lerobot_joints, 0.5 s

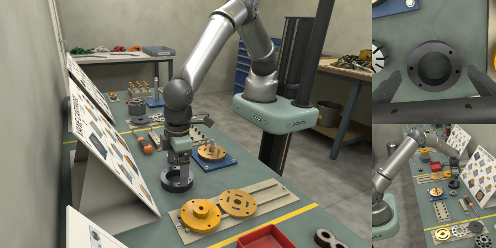R joints -29 52 -2 78 2 50 33, 590 288 47, 0 0 -100, 11 99 0, 108. Torso joints 515. Base. Camera 816 794 447, -40 -81 -42, -90 44 2
{"j1.pos": -28.9, "j2.pos": 51.6, "j3.pos": -1.9, "j4.pos": 78.4, "j5.pos": 1.7, "j6.pos": 50.0, "j7.pos": 32.7, "grip.pos": 99, "t1.pos": 515.4, "forward.pos": 0.0, "left.pos": 0.0, "turn_left.pos": 0.0}

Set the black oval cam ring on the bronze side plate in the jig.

{"j1.pos": -28.8, "j2.pos": 53.4, "j3.pos": -1.8, "j4.pos": 78.4, "j5.pos": 1.8, "j6.pos": 48.2, "j7.pos": 32.6, "grip.pos": 99, "t1.pos": 515.4, "forward.pos": 0.0, "left.pos": 0.0, "turn_left.pos": 0.0}
